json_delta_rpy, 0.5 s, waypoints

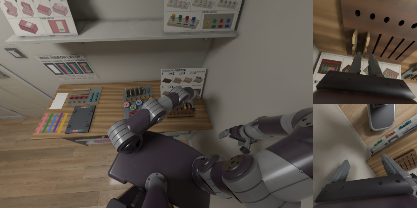R 277 -320 307, 0 0 -100, 0 100 0, 94. L 584 -47 86, 32 14 -94, -41 91 0, 24. Base. Head 21 59. Camera 6 22 916, 48 19 -86, 36 -93 0

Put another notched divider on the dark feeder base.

{"right": {"position": {"x": 0.0, "y": 0.5, "z": 0.2}, "rotation": {"roll": -0.1, "pitch": 0.0, "yaw": 0.0}}, "left": {"position": {"x": -11.1, "y": 86.8, "z": 33.8}, "rotation": {"roll": -2.9, "pitch": 5.9, "yaw": 1.5}}, "base": {"forward": 0.0, "left": 0.2, "turn_left": 0.0}}
